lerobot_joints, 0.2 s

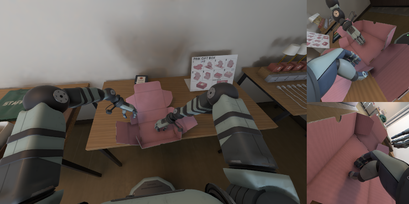R joints 101 13 11 87 -25 -19 -92, 464 -103 815, 0 1 -100, 2 100 1, 23, tips 14 21 104, 17 57 105, 3 57 105, -10 58 102. L joints 110 10 16 72 -20 -46 -74, 527 100 921, -17 7 -98, -2 100 8, 36, tips 12 -15 104, 17 -64 106, 3 -63 106, -10 -64 102. Torso joints 787. Base. Camera 130 -9 1517, 64 -7 -76, -11 -99 0
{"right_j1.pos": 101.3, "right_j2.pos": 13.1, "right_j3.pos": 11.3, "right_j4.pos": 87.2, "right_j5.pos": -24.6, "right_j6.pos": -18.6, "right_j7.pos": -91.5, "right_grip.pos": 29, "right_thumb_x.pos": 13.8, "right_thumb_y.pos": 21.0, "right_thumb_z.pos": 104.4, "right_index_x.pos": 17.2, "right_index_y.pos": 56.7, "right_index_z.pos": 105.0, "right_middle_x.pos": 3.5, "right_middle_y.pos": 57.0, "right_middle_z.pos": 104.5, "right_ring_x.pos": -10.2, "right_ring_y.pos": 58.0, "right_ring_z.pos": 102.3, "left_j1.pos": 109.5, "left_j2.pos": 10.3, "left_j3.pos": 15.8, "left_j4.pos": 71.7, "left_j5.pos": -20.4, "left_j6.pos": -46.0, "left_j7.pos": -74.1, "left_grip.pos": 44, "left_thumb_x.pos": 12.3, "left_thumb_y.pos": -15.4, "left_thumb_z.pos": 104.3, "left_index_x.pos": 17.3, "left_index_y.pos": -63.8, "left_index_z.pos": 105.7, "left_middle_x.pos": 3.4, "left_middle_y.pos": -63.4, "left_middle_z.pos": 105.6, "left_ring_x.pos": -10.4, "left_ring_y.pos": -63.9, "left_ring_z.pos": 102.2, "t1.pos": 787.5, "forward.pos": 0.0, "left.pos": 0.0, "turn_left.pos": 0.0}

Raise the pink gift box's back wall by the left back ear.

{"right_j1.pos": 100.2, "right_j2.pos": 13.4, "right_j3.pos": 11.4, "right_j4.pos": 86.5, "right_j5.pos": -25.2, "right_j6.pos": -18.5, "right_j7.pos": -92.0, "right_grip.pos": 29, "right_thumb_x.pos": 12.8, "right_thumb_y.pos": 20.7, "right_thumb_z.pos": 104.4, "right_index_x.pos": 18.2, "right_index_y.pos": 57.4, "right_index_z.pos": 105.0, "right_middle_x.pos": 3.5, "right_middle_y.pos": 57.9, "right_middle_z.pos": 105.5, "right_ring_x.pos": -10.2, "right_ring_y.pos": 58.6, "right_ring_z.pos": 102.3, "left_j1.pos": 109.4, "left_j2.pos": 10.3, "left_j3.pos": 15.9, "left_j4.pos": 71.4, "left_j5.pos": -20.4, "left_j6.pos": -46.3, "left_j7.pos": -74.0, "left_grip.pos": 45, "left_thumb_x.pos": 12.4, "left_thumb_y.pos": -15.1, "left_thumb_z.pos": 104.4, "left_index_x.pos": 17.2, "left_index_y.pos": -63.3, "left_index_z.pos": 105.6, "left_middle_x.pos": 3.5, "left_middle_y.pos": -63.1, "left_middle_z.pos": 105.5, "left_ring_x.pos": -10.3, "left_ring_y.pos": -63.4, "left_ring_z.pos": 102.1, "t1.pos": 787.0, "forward.pos": 0.1, "left.pos": 0.0, "turn_left.pos": 0.0}
